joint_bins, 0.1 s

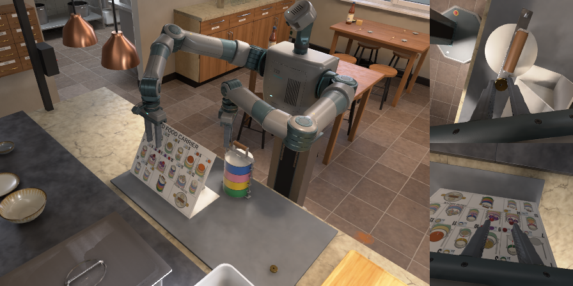R joints 112 32 -123 81 -68 73 39, 704 -259 250, 0 0 -100, 1 -100 0, 49. L joints 91 12 -85 112 -88 95 -141, 473 -41 248, 0 0 -100, 88 47 0, 26. Torso joints 818. Base. Camera 1393 709 1102, -60 -54 -59, -69 72 4

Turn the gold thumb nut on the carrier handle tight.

128 128 128 128 128 128 128 97 128 128 128 128 128 128 117 40 128 128 128 128
